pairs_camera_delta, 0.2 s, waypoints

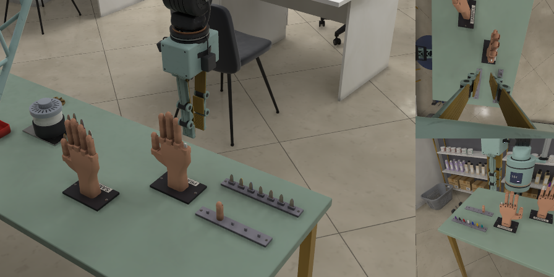R -34 -36 1430, 3 82 57, 58 -47 66, 32. Camera 1869, -3 -83 -56

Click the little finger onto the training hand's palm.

position x=+26 y=+45 z=-9 rotation rx=-0.4 ry=+0.2 rz=-0.2
